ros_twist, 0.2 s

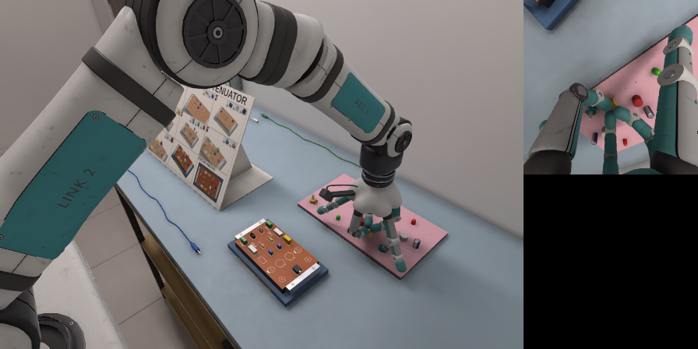R 670 -45 833, 0 0 -100, 100 -1 0, 7, tips 0 -11 133, 108 -35 134, 7 10 133, -7 9 133, -105 -34 136. Base. Camera 195 -317 1403, 47 64 -61, 77 -63 -7

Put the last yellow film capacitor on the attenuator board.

twist: {linear: {x: -0.038, y: 0.013, z: 0.091}, angular: {x: 0.00, y: 0.00, z: 0.00}}
gripper: {position: 0.004}
thumb: {thumb_x: 0.000, thumb_y: 0.000, thumb_z: 0.000}
index: {index_x: 0.000, index_y: 0.000, index_z: 0.000}
middle: {middle_x: 0.000, middle_y: 0.000, middle_z: 0.000}
ring: {ring_x: 0.000, ring_y: 0.000, ring_z: 0.000}
little: {little_x: 0.000, little_y: 0.000, little_z: 0.000}
cmd_vel: {linear: {x: 0.000, y: 0.000}, angular: {z: 0.00}}
